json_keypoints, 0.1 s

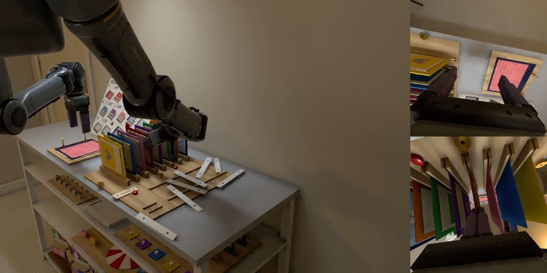R 473 203 127, 0 86 -50, -100 -1 -1, 6. L 338 454 168, 0 0 -100, 0 100 0, 94. Base. Camera -175 -736 555, 67 66 -34, 70 -71 -1
{"right": {"points": [473.2, 99.1, 187.3, 485.4, 202.8, 126.8, 459.8, 202.6, 126.6]}, "left": {"points": [338.1, 453.7, 288.0, 338.2, 510.7, 168.0, 338.2, 396.7, 168.0]}, "base": [0.0, 0.0, 0.000]}

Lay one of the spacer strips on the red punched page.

{"right": {"points": [472.7, 97.6, 203.0, 482.5, 201.3, 142.7, 462.4, 201.3, 142.7]}, "left": {"points": [337.7, 453.7, 287.8, 337.7, 510.7, 167.8, 337.7, 396.7, 167.8]}}
